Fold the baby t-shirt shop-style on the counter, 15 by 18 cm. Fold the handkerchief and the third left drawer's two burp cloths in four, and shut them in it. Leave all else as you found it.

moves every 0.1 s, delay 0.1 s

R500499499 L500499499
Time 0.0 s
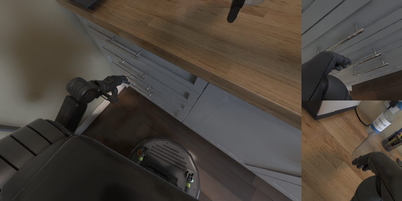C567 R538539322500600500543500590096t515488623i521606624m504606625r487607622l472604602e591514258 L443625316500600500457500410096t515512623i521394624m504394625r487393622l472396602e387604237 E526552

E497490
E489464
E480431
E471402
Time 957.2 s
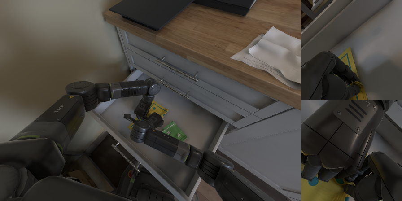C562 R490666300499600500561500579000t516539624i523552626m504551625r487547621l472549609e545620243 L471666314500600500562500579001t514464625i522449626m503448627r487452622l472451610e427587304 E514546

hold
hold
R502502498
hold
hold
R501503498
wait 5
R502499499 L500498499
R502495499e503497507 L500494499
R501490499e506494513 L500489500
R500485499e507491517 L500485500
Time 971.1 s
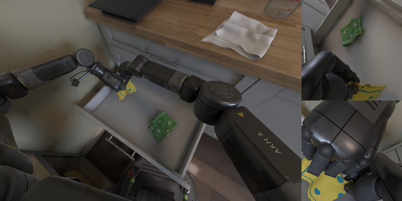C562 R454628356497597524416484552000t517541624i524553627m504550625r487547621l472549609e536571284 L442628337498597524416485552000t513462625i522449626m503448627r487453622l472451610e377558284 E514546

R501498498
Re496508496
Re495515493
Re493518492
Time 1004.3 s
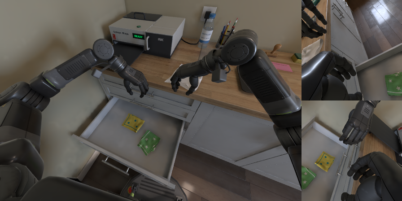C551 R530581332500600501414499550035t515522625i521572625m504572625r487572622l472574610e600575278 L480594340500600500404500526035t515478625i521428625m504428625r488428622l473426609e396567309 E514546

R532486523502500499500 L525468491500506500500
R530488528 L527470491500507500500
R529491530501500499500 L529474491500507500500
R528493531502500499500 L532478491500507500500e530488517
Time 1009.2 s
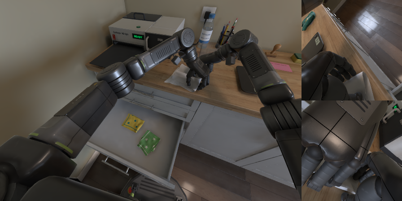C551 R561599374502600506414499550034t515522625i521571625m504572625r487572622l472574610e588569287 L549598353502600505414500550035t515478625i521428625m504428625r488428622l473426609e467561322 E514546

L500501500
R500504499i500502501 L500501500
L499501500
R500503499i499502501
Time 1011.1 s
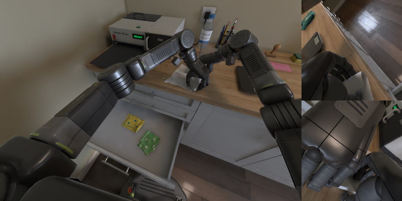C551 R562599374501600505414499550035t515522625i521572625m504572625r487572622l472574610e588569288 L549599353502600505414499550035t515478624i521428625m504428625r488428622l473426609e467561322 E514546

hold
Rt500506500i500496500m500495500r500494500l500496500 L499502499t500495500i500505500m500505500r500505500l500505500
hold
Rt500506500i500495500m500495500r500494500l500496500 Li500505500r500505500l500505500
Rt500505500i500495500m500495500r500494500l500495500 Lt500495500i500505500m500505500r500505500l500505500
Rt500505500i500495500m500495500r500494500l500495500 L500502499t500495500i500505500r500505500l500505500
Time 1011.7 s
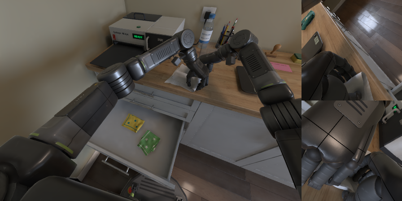C551 R561599374501600506414498550025t515528625i521569625m504567625r487566622l472570610e588568287 L549599353502600505414499550027t514475624i521434625m504433625r488433622l473431609e468561321 E514546

R501503499t500505500i500495500m500495500r500494500l500494500 Lt501495500i500505500m500505500r500505500l500505500
Rt500505500i500494500m500495500r500494500l500494500 L500501499t501494500i500505500m500505500r500505500l500505500
Rt500506500i500494500m500495500r500494500l500494500 Lt501494500i500505500m500505500r500505500l500505500
Rt500507500i500498500m500495500r500494499l500494500 L500502499t501494500i500506500m500505500r500506500l500505500
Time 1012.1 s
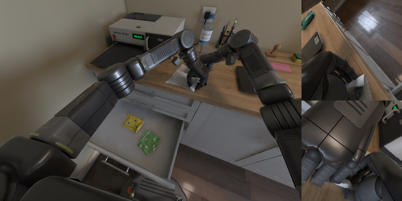C551 R561599374501600506414498550016t515532625i521565626m504560625r487558622l472562610e588568288 L549599353502600505414499550017t514471625i521440626m504439625r488439622l473438609e468561322 E514546

Rt500508499i500499499m500495500r500494499l500494500 Lt501493500i500506500m500505500r500506500l500505500
Rt500504499m500494500r500494500l500494500 Lt501497499i500507499m500506499r500506500l500505500
R500503499m500494499r500495500l501494500 Li500508499m500506499r500506500l500505500
Rt500505499m500499500r501500500l500496500 Li500508499m500506500r500506499l500505500
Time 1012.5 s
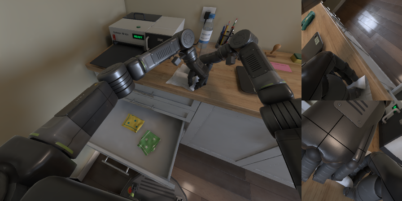C551 R561599374502600506414499550011t515534626i521564625m504555626r487550622l472555610e588568288 L549599353502600505414499550011t514469625i521444626m504444626r487446622l473444609e468561322 E514546

Rt501514496i500496499m500498498r500505500l500502499 Li500508498m500506499r500506499l500505500
Rt502522493i500492498m501496498r500505500 L498502500m500506500l500505500
Rt502526490i499489497m501494497 Li499503499m500506499
Rt502522491i499491497 Lt502488498i499506498m500503499
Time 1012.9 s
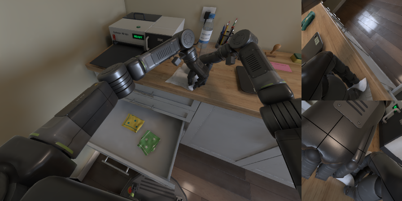C551 R561599374502600506414499550004t516539624i521561625m504555625r487554622l472555609e588568288 L549599353502600505414500550005t514471625i522451625m504449626r487452622l473450609e467561322 E514546

Lt503479494i498510496m500504497
Lt504474491i498513494m501505496
Lt504476491
hold
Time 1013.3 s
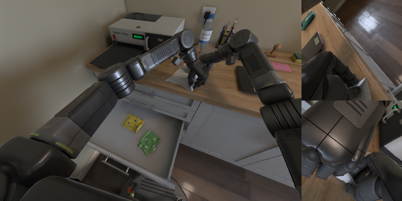C551 R561599374502600506414499550001t516542623i520560624m504555625r487554622l472556609e588568288 L549599353502600505414500550001t513466624i520451625m504451625r487453621l473451609e467562322 E514546

R499503499
Lt504478492
hold
hold
L498502500
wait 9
R499502499
hold
hold
hold
hold
hold
R499499499 L498498500
R499494499 L498493500
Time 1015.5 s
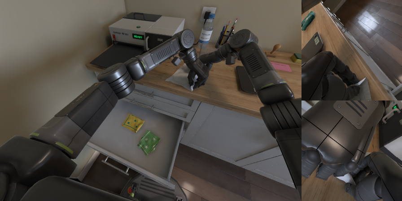C551 R561598374502600505414499550000t517543623i520560624m504555625r487554622l472556609e588568288 L549599353502600505414500550000t513465624i521451625m505450625r487453621l473451609e467561321 E514546

R499488499 L499488500
R499483499 L499483499
R499481498 L499481498
R499481498 L499481498
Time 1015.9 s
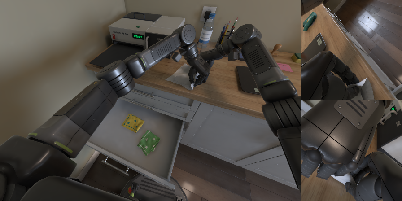C551 R561593373502600505414499550000t517544623i520560624m504555625r487554622l472556609e588565288 L549593353502600505414500550000t513465624i521451625m505450625r487453621l473451609e468559321 E514546

R499483499 L499484498
R499487499 L499488498
L499492499
hold
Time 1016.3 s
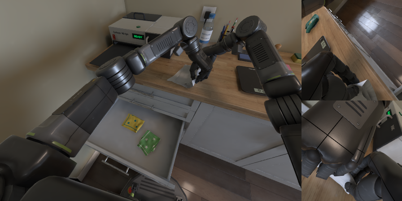C551 R561588373502600505414499550000t517544623i520560624m504555625r487554622l472556609e588563288 L549588352502600505414500550000t513465624i521451625m505450625r487453621l473451609e468556321 E514546

R499499499
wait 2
R497495499500500499500 L497497499
R496492500 L496493500
R494487501 L494488501
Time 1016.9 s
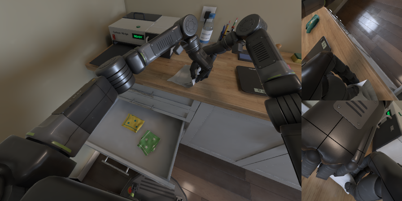C551 R561587374503600505413500550000t517544623i520560624m504555625r487554622l472556609e587562289 L549587353502600505414500550000t513465624i521451625m505450625r487453621l473451609e468555321 E514546

R493485501 L492485501
R491481501 L491482501
R490480500 L491480500
R490479500 L490479499
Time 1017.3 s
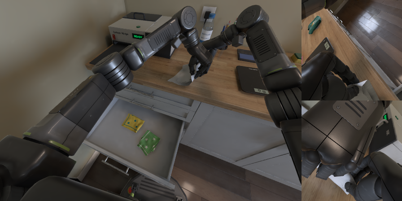C551 R558581374503600505414500550000t517544623i520560624m504555625r487554622l472556609e585559290 L546582353502600505414500550000t513465624i521451625m505450625r487453621l473451609e467553322 E514546

R490480499 L490480499
R490482498 L490481498500499500500
R490483497500499500500 L491483497
R492486497 L492487497500499500500
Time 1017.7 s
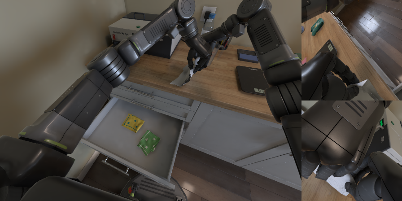C551 R554573374503600505413500550000t517544623i520560624m504555625r487554622l472556609e582553292 L542573353502600505413500550000t513465624i521451625m505450625r487453621l473451609e464550323 E514546

R494489497500499500500 L495490497
L497494498e497495500
R498498498
hold
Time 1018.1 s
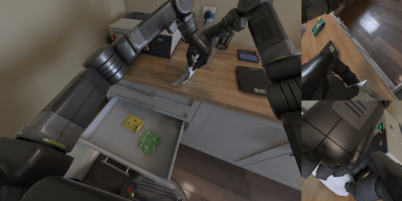C551 R553571374503600505413500549000t517544623i520560624m504555625r487554622l472556609e582552292 L541571353502600505413500549000t513465624i521451625m505450625r487453621l473451609e462548323 E514546

R499499499
hold
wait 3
R498493497 L497493497
R496487496 L495487496500499499500
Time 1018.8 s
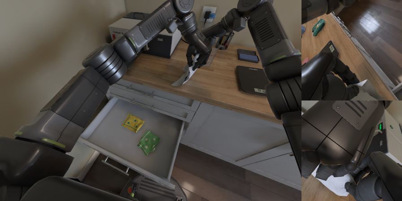C551 R553570374503600505413500549000t517544623i520560624m504555625r487554622l472556609e582552292 L541570352502600504413500549000t513465624i521451625m505450625r487453621l473451609e462547323 E514546

R493479494499499500500 L493479494
R490475492 L491475492500499500500
R487473490499499500500 L488473490499499501500
R486476488 L486475488
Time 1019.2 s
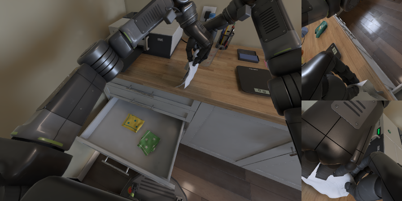C551 R550561371503600504412501548000t517544623i520560624m504555625r487554622l472556609e580547293 L538561350502600504412500548000t513465624i521451625m505450625r487453621l473451609e459544324 E514546

R483482486499499501500 L484483486499499500500
R482490485e503502499 L482490485499499500500
R479495484499499501500e504505499 L479495484498499501500
R477497482 L477496482
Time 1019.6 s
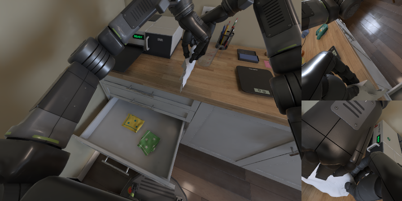C551 R543557366502600503412500547000t517544623i520560624m504555625r487554622l472556609e581547292 L531557344502600503412500547000t513465624i521451625m505450625r487453621l473451609e451545325 E514546

R474497481498499501500 L475498480499499501500e472506502
R473497480 L473498480499499501500e471505501
R471497479 L472498479
R472499479499499500500 L472499479498500500500
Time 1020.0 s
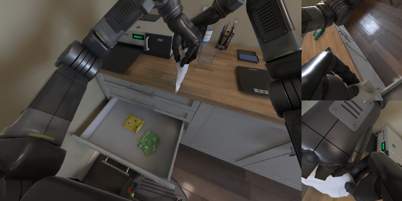C551 R533556360501600501411500546000t517544623i520560624m504555625r487554622l472556609e582550292 L522556338501600502411500546000t513465624i521451625m505450625r487453621l473451609e442547326 E514546

R473498481e499503500 L474498480
R474500482499500501500e502499499 L474499482499500501500
R475502482e502501499 L474502482
R475504481 L474505482
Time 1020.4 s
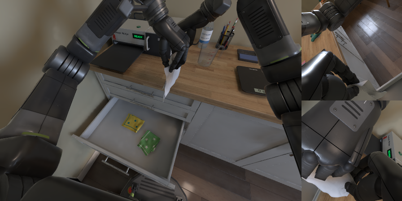C551 R521556351500600500411500546000t517544623i520560624m504555625r487554622l472556609e582552292 L510557330500600501411500546000t513465624i521451625m505450625r487453621l473451609e429550325 E514546

R474509481500501500500 L474509482499501500500
R474511483 L474511483499502500500
R475514483500502500500 L474514484500502500500
R477516484 L475516485500502500500
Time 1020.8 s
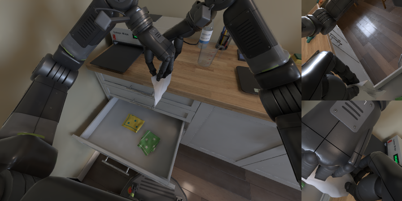C551 R512560346501600500412501547000t517544623i520560624m504555625r487554622l472556609e581555293 L501560324501600500412501547000t513465624i521451625m505450625r487453621l473451609e421554323 E514546

R479518485500502501500 L477518486500502500500
R481518487500502501500 L479518488500502500500
R483519489500502500500 L482519490500502501500
R485520491500502500500 L484520492500502501500e480509489
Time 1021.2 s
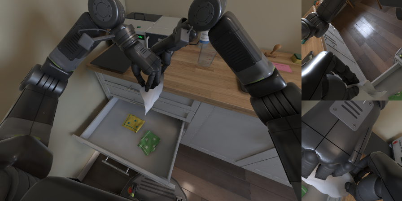C551 R503569340500600500413500550000t517544623i520560624m504555625r487554622l472556609e579561293 L491569319501600501413500550000t513465624i521451625m505450625r487453621l473451609e408561317 E514546

R486521492500502500500 L485521493500502501500
R487522493500502500500 L486522494499502500500
R488524493500502500500 L486525494499502500500
R489526494500502500500 L487526495500502500500
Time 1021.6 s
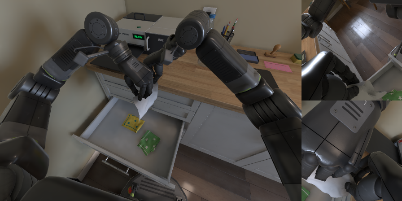C551 R497578337501600500415501553000t517544623i520560624m504555625r487554622l472556609e577567293 L484579317501600500415501552000t513465624i521451625m505450625r487453621l473451609e401566313 E514546

R490528494500502500500 L488528495500502500500
R491530495500502500500 L490529496500502500500
R492529496500502501500 L491529497500502500500
R494526498500502501500 L493526499501502500500
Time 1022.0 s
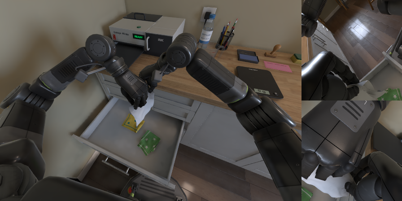C551 R493590336500600500416501555000t517544623i520560624m504555625r487554622l472556609e577574291 L480591316501600500416501554000t513465624i521451625m505450625r487453621l473451609e395571307 E514546

R497521498 L495521499
R498515499500501500500 L498515499500501501500
R500507499 L499508499500501501500
hold
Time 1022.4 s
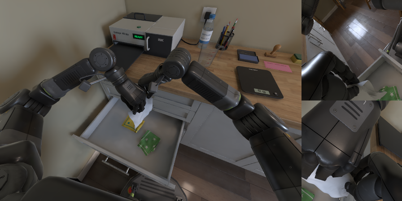C551 R492597336500600499417500556000t517544623i520560624m504555625r487554622l472556609e576578290 L478598316500600500417500556000t513465624i521451625m505450625r487453621l473451609e393574305 E514546

hold
hold
hold
R501499499 L501499499
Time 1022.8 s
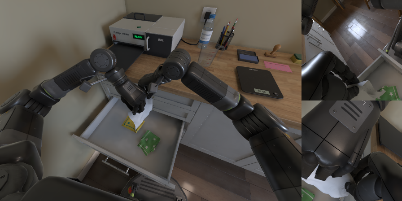C551 R492597336500600500417500556000t517544623i520560624m504555625r487554622l472556609e576578290 L478598316500600500417500556000t513465624i521451625m505450625r487453621l473451609e393574305 E514546

R502499499 L503499499
hold
R502499499
hold
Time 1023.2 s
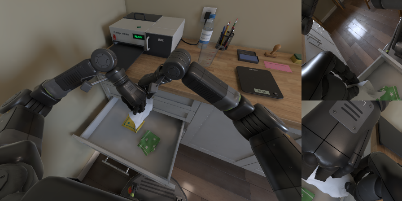C551 R492597336500600500417500556000t517544623i520560624m504555625r487554622l472556609e576578290 L479598316500600500417500556000t513465624i521451625m505450625r487453621l473451609e393574305 E514546

hold
hold
hold
hold
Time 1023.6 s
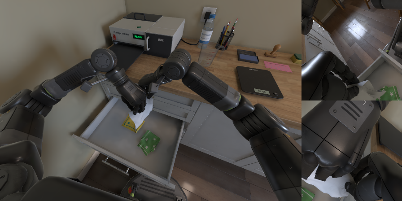C551 R492598336500600500417500556000t517544623i520560624m504555625r487554622l472556609e577578290 L479598316500600500417500556000t513465624i521451625m505450625r487453621l473451609e394574305 E514546

hold
B502501504
B508504518
B517508536
B524511549
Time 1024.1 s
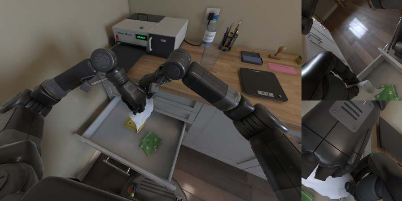C551 R492597337500600500417500556000t517544623i520560624m504555625r487554622l472556609e576579291 L478597316500600501417499556000t513465624i521451625m505450625r487453621l473451609e393574307 E514546

B525511552
B522510546
B515506531
R501496495501500500500
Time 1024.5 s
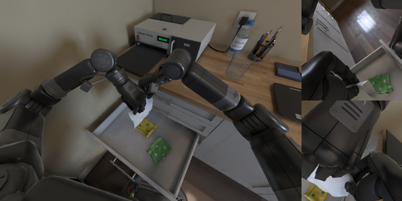C551 R492598335500600499417501556000t517544623i520560624m504555625r487554622l472556609e577578288 L479598315500600500417500556000t513465624i521451625m505450625r487453621l473451609e394574304 E514546

hold
hold
hold
R500501502
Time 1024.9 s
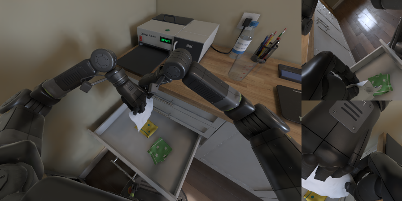C551 R492597336500600500417500556000t517544623i520560624m504555625r487554622l472556609e576578290 L479597316500600501417500556000t513465624i521451625m505450625r487453621l473451609e393574306 E514546

hold
hold
hold
hold
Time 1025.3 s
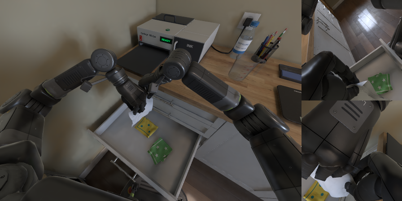C551 R492597336500600500417500556000t517544623i520560624m504555625r487554622l472556609e577578290 L479598316500600500417500556000t513465624i521451625m505450625r487453621l473451609e394574305 E514546

hold
hold
hold
hold
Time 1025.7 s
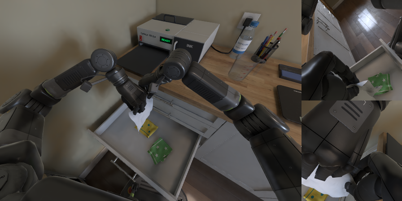C551 R492597336500600500417500556000t517544623i520560624m504555625r487554622l472556609e577578290 L479598316500600500417500556000t513465624i521451625m505450625r487453621l473451609e394574305 E514546

hold
hold
hold
hold
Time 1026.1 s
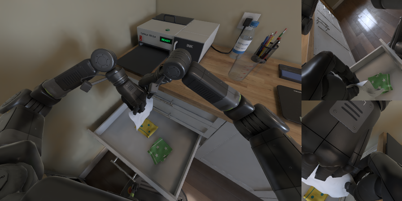C551 R492597336500600500417500556000t517544623i520560624m504555625r487554622l472556609e577578290 L479598316500600500417500556000t513465624i521451625m505450625r487453621l473451609e394574305 E514546

hold
hold
hold
hold
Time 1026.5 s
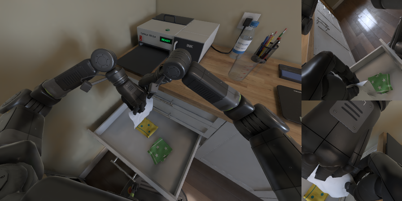C551 R492597336500600500417500556000t517544623i520560624m504555625r487554622l472556609e577578290 L479598316500600500417500556000t513465624i521451625m505450625r487453621l473451609e394574305 E514546

hold
hold
hold
hold
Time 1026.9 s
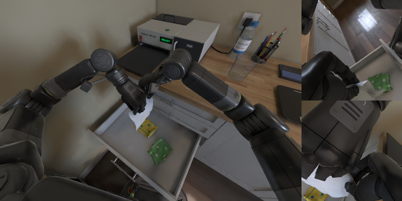C551 R492597336500600500417500556000t517544623i520560624m504555625r487554622l472556609e577578290 L479598316500600500417500556000t513465624i521451625m505450625r487453621l473451609e393574305 E514546

hold
hold
hold
hold
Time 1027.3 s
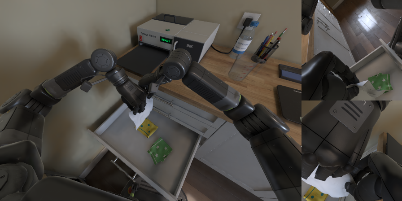C551 R492597336500600500417500556000t517544623i520560624m504555625r487554622l472556609e577578290 L479598316500600500417500556000t513465624i521451625m505450625r487453621l473451609e393574305 E514546

hold
hold
hold
hold
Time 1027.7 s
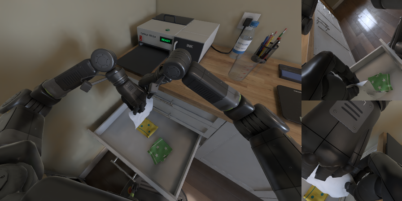C551 R492597336500600500417500556000t517544623i520560624m504555625r487554622l472556609e577578290 L479598316500600500417500556000t513465624i521451625m505450625r487453621l473451609e393574305 E514546

R497501499 L497501499
R493504499 L493503500
R488508499 L488507500
R485511500 L485510500
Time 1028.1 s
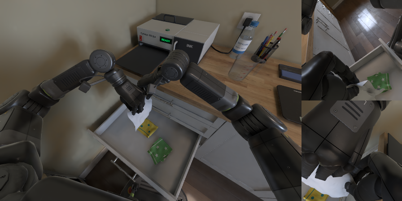C551 R490599336500600500417500556000t517544623i520560624m504555625r487554622l472556609e574579290 L476599316500600500417500556000t513465624i521451625m505450625r487453621l473451609e391574303 E514546

R483513500 L482513501500501500500
R481514501501501501500 L481515501
R481515501 L480516501
R481517501500501500500 L480516501
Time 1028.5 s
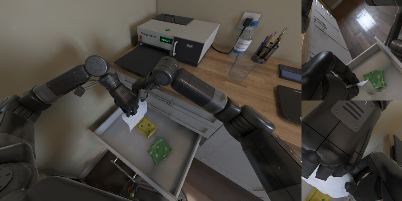C551 R482605337500600500418500557000t517544623i520560624m504555625r487554622l472556609e569582291 L468606317500600500418500557000t513465624i521451625m505450625r487453621l473451609e385574297 E514546

R481516501 L481516501
R481517501 L482517501
R482517501e487500502 L482517501
R483518501e490495504 L482517501
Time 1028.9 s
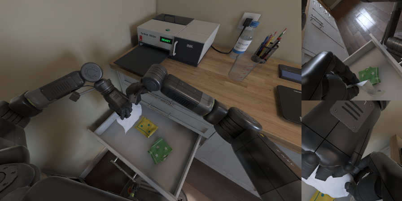C551 R474613338500600500418501557000t517544623i520560624m504555625r487554622l472556609e563584291 L461613318500600500418500557000t513465624i521451625m505450625r487453621l473451609e380573292 E514546

R483517501501500501500e491491505 L483518501500501501500
R483518501e490492504 L483519501
R483518502e488492504 L483519502
R483519501501500501500e486493504 L482519502501500501500
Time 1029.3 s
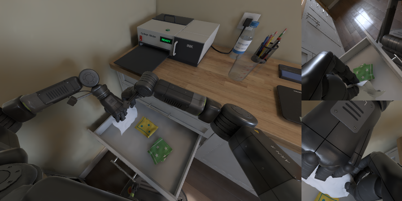C551 R467621339500600500418500557000t517544623i520560624m504555625r487554622l472556609e559581293 L453621319499600500418500558000t513465624i521451625m505450625r487453621l473451609e377573287 E514546

R483519501e487494503 L483519502
R484519501e486495502 L484519501501500501500
R485520501501500501500e485501500 L485520501501500501500
R486520501501500502500e484507498 L486521501
